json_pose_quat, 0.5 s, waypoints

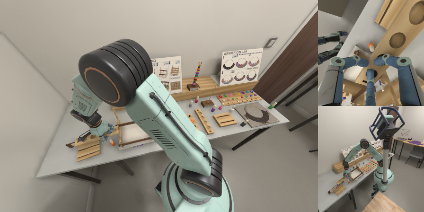R 456 193 955, 5 -1 -100, 92 -39 5, 17, tips 0 -15 131, 15 7 133, -16 7 133. Base. Head -43 49. Camera 27 157 1557, 48 -45 -75, -68 -73 0
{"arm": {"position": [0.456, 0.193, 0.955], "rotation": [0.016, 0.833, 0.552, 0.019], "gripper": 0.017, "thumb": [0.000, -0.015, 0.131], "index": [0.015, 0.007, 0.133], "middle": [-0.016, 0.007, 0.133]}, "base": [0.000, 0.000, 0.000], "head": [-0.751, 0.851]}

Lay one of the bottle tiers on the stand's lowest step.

{"arm": {"position": [0.329, 0.040, 0.914], "rotation": [0.015, 0.859, 0.512, 0.016], "gripper": 0.002, "thumb": [0.000, -0.002, 0.123], "index": [-0.010, -0.005, 0.109], "middle": [0.011, -0.002, 0.109]}, "head": [-0.749, 0.851]}
